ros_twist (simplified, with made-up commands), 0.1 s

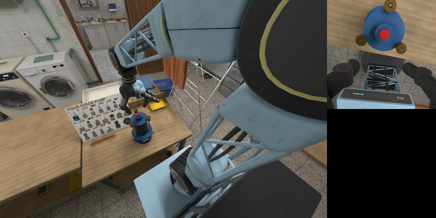R 450 73 1184, 0 0 -100, 8 -100 0, 70, tips 0 -47 176, 30 125 157, 0 46 178, -30 122 159. Base. Camera 8 162 1631, 58 -35 -73, -51 -86 0

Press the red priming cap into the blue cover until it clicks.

twist: {linear: {x: -0.055, y: 0.006, z: 0.050}, angular: {x: 0.00, y: 0.00, z: 0.00}}
gripper: {position: 0.070}
thumb: {thumb_x: 0.000, thumb_y: 0.000, thumb_z: 0.000}
index: {index_x: 0.000, index_y: 0.000, index_z: 0.000}
middle: {middle_x: 0.000, middle_y: 0.000, middle_z: 0.000}
ring: {ring_x: 0.000, ring_y: 0.000, ring_z: 0.000}
cmd_vel: {linear: {x: 0.000, y: 0.000}, angular: {z: 0.00}}
